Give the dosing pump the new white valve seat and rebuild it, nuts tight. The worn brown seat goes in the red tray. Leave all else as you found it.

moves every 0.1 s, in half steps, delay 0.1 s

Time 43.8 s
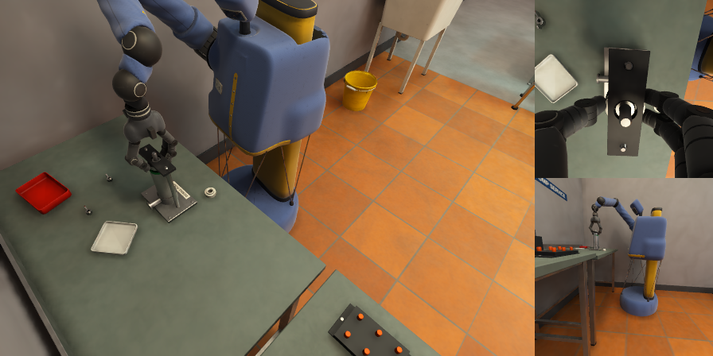C549 R424678414500600500570500572044t500466676i515532678m485533678e380561514

R503474500
R503476500
R503476500
R503468500
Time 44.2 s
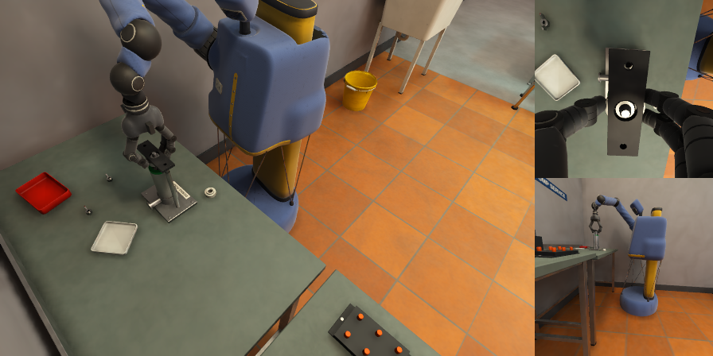C549 R424674414500600500570500572044t500466676i515532678m485533678e381560516

R503458500
R503452500
R503452500
R503458500e520482509
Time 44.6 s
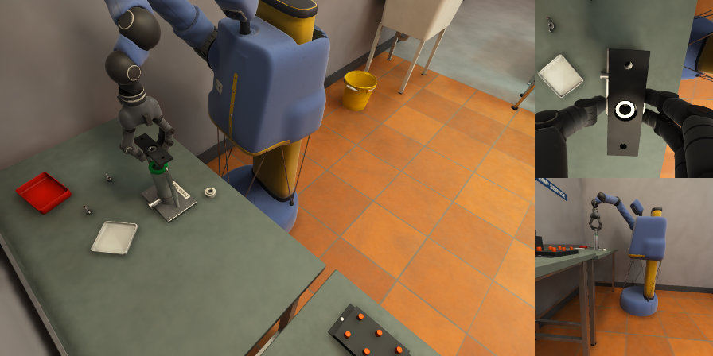C549 R424665414500600500570500572044t500466676i515532678m485533678e384556519

R503468500e518486506
R504480498e510492503
hold
R503496500
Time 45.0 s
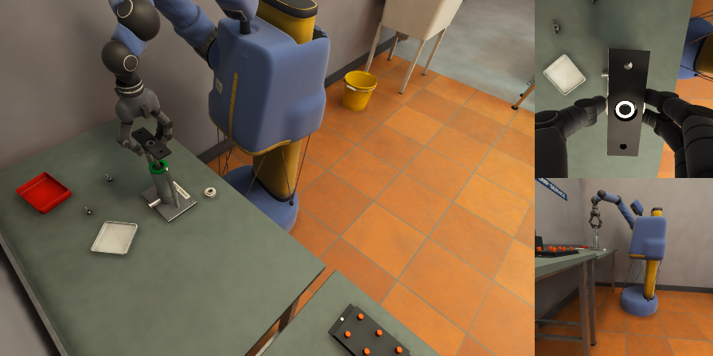C549 R424661414500600500570500572044t500466676i515532678m485533678e387554520

hold
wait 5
R502488504
R503480510
R504484525
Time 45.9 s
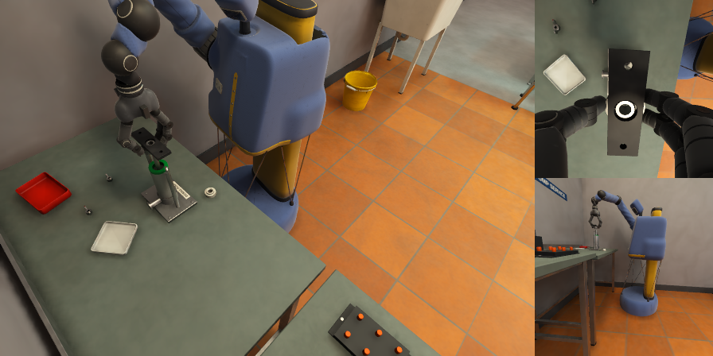C549 R424660415500600500570500572044t500466676i515532678m485533678e387553521

R504498542
R502516566
R502530583503500500500
R502536594e446510555
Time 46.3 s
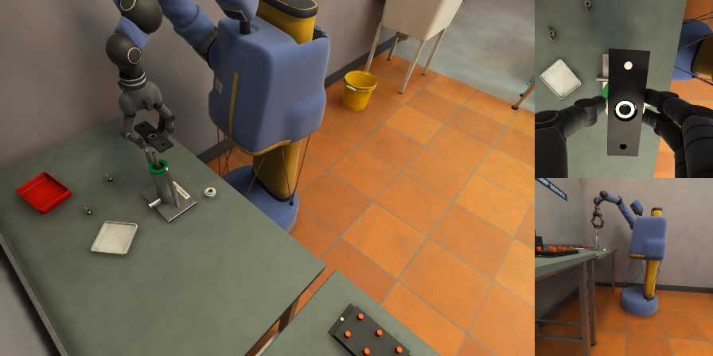C549 R424661423500600500570500572044t500466676i515532678m485533678e382553527

R504540598e447512558
R506546595e446518552
R505558587e446524538
R504572574e448530522
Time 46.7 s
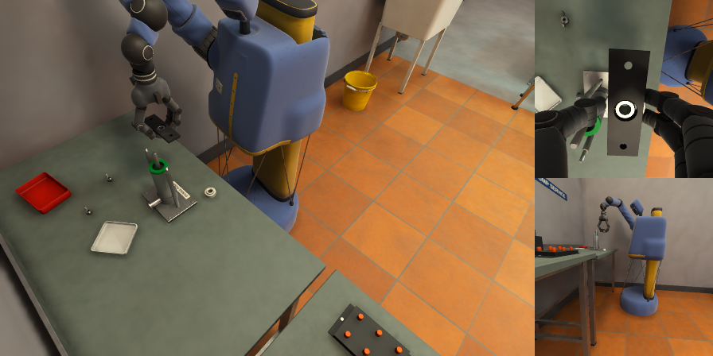C549 R424670443500600500570500572044t500466676i515532678m485533678e371556538

R503584561e452536502
R503594544501498498500e457542481
R505602528e462546463
R504604512e468550448
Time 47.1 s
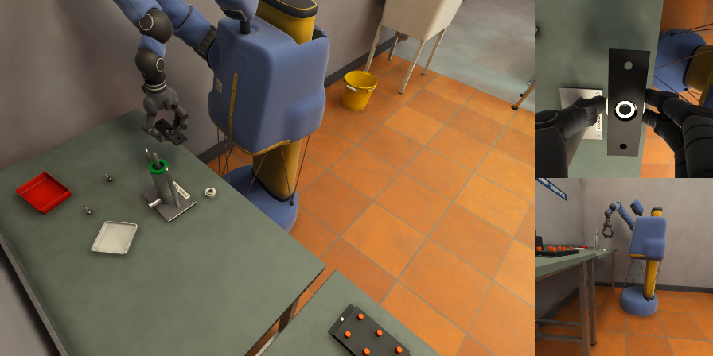C549 R424688456500600500569499572044t500466676i515532678m485533678e361563539

R502602504e473554441
R503596502e477554442
R503588502500500500500e479552446
R502564501e485542460
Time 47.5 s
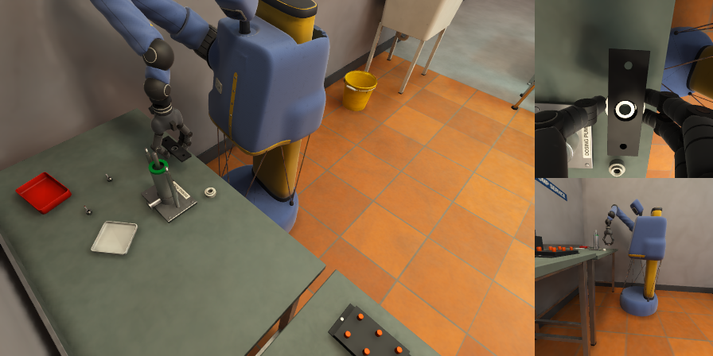C549 R425713457501600501569499572044t500466676i515532678m485533678e355576524

R502542501e489530475
R502524501e493518485
R503514500
hold
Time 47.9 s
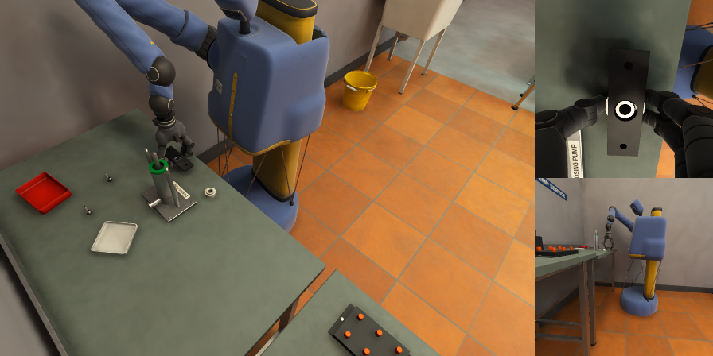C549 R424722458501600501569499572044t500466676i515532678m485533678e354579520

hold
hold
R503500500t500511497i500491498m500491498
Rt500499500i500499500m500499500
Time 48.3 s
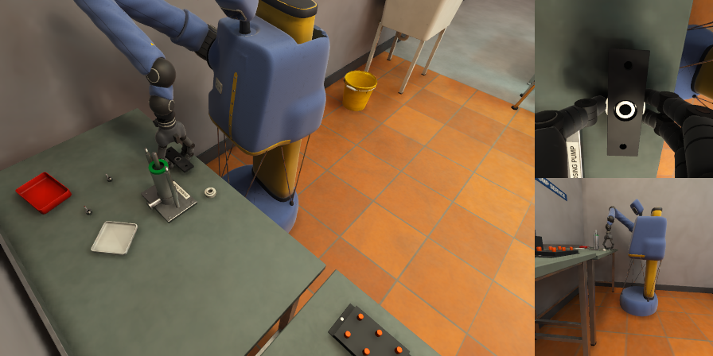C549 R424722457501600501569499572044t500466676i515532678m485533678e354580519

R503498500t500499500i500501500m500501500
Rt500498500i500503500m500503500
R502496501t500497500i500504500m500504500
R502490501t500500499i500501500m500501500
R503474500t500492500i500508500m500508500
R503456500i500508500
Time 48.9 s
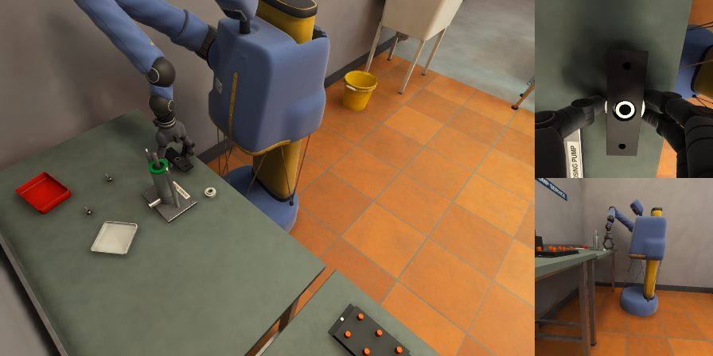C549 R424722457501600501569499572052t500462676i515536678m485537678e354579520

R503430500t500493501i500507500e511464543
R502410497e518452554
R503394492500502500500e521448559
R503390485502506501500e525452552
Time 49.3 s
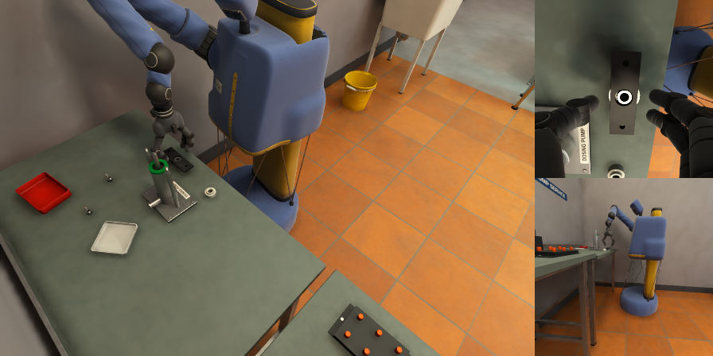C549 R424709457501600501569499572066t500455677i515544678m485544678e356572528

R501388471502510501500e530454544
R501392457502516501500e534460529
R502400442500522500500e537466507
R504412429500526500500e541472487
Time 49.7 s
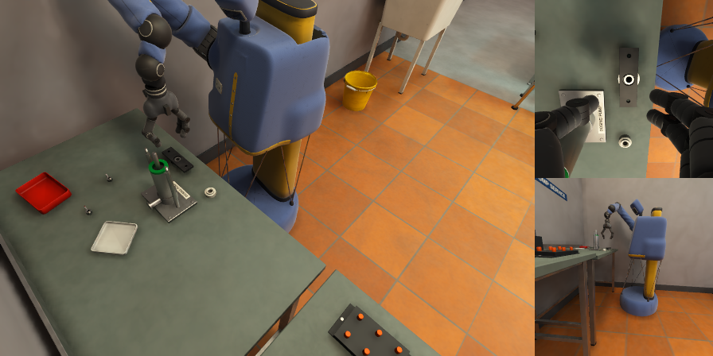C549 R424683451501600501575499566067t500454677i515544678m485544678e365560538

R501420415500532503500
R502430408500536503500
R501436402499538502500
R501448402499536502500
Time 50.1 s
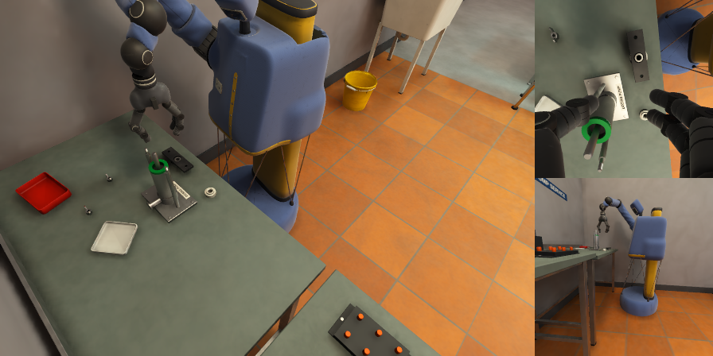C549 R424669436501600501587499549067t500454677i515544678m485544678e372557532

R501482415499532502500
R504520429499528502500e520520438
R502564452499518502500
R501588471499510502500
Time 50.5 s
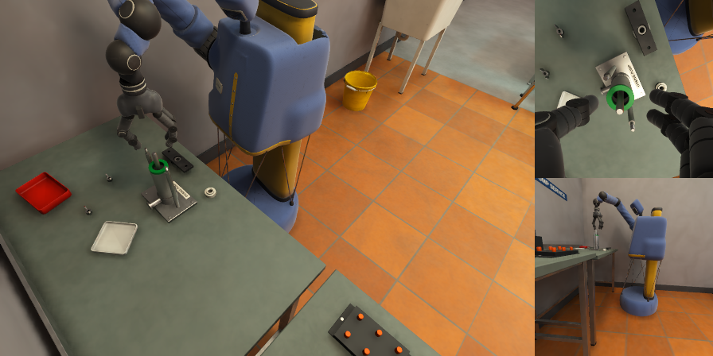C549 R424665419501600501596499527067t500454677i515544678m485544678e380558520

R501590488
R502570497497502500500
R503554502e481526482
R505542503
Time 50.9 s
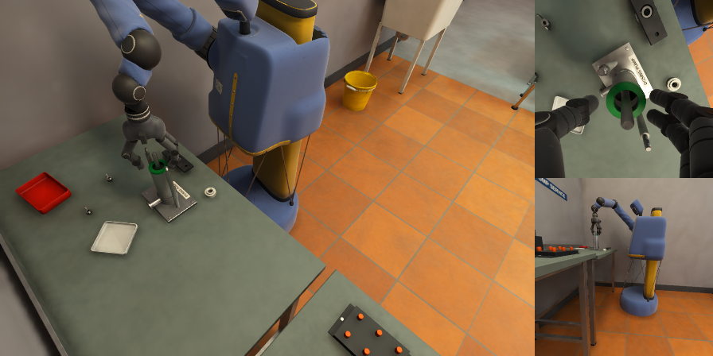C549 R424682414501600501597499523067t500454677i515544678m485544678e375567511

R504524501
hold
hold
hold
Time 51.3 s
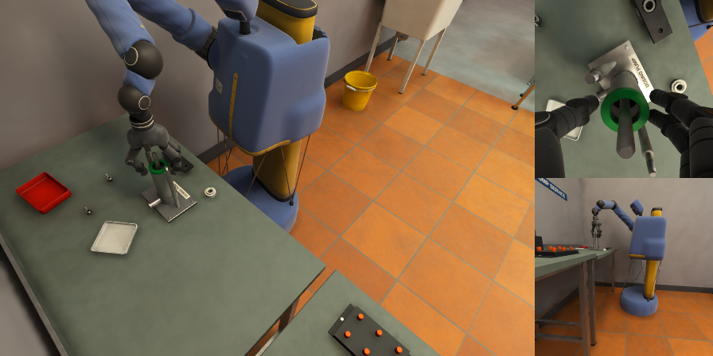C549 R424688415500600500597500523067t500454677i515544678m485544678e373569509

R503504500
R501510498t500504500i500496500m500496500
Rt500505500i500495500m500495500
R503502500t500505500i500495500m500495500
Rt500505500i500495500m500495500
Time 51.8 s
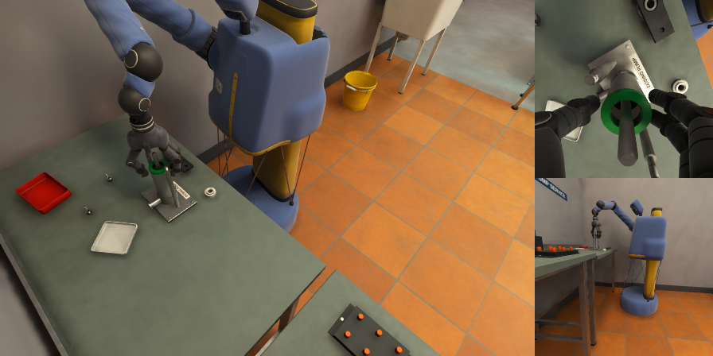C549 R424689414500600500597500523060t500458677i515541678m485540678e373570508

Rt500505500i500495500m500495500
Rt500505500i500495500m500495500
Rt500506500i500499500m500500499
Rt500505499i500497499m500496499
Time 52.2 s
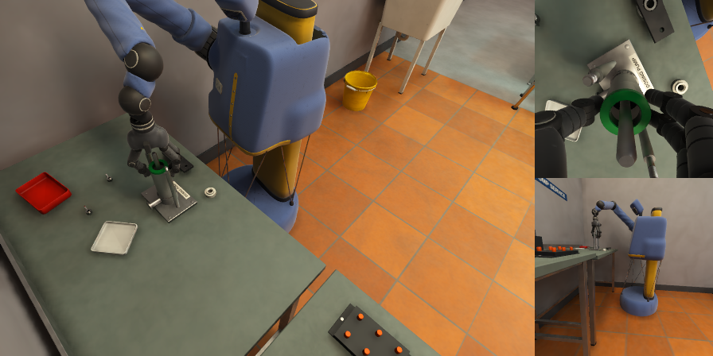C549 R424689414500600500597500523052t500463677i515537678m485537678e373570508

Rt500512497i500490498m500490498
Rt500520494i500483496m500483496
Rt500521493i500482496m500482496
Rt500522493i500481496m500481496
Rm500482496
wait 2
R502488501
R502474501
R503454500
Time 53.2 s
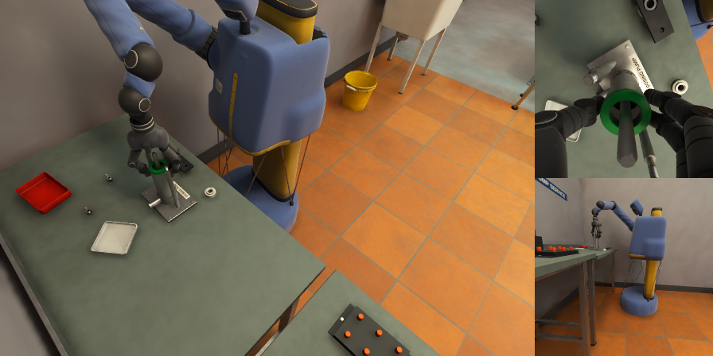C549 R424689415501600500597499523048t500465676i515536678m485536678e373570509

R503438500
R503426500
R503426500e524468522
R501422498e528466523
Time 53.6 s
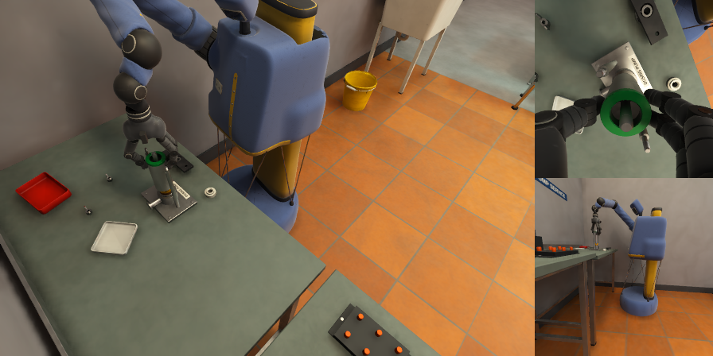C549 R424679415500600500597500523048t500465676i515536678m485536678e375566512

R503422500e530466524
R504410498e536462526
R503400500e545458527
R503392500e549456528
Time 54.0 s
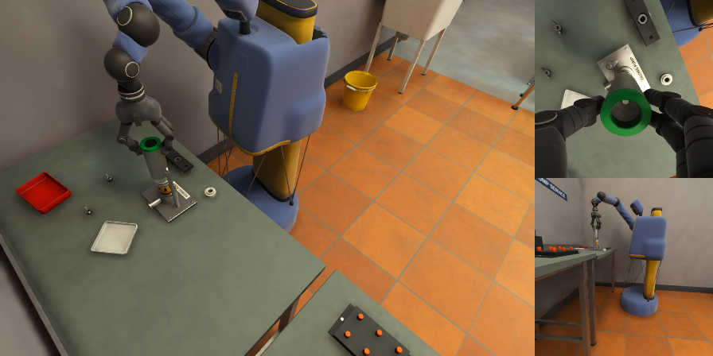C549 R424660414501600500597499523048t500465676i515536678m485536678e384556520

R503396500e551460524
R503414500e546468518
R504440498e536478511
R502466497e522488503
